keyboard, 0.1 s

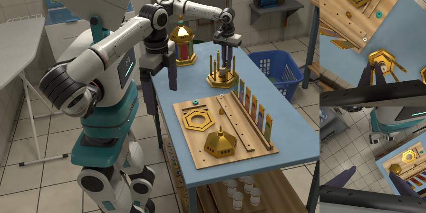R -52 580 856, 0 100 0, 50 0 87, 128. L 252 854 1508, 0 100 0, -82 0 57, 14. Base. Camera 982, -6 58 81, 99 10 0

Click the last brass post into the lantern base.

L> z13
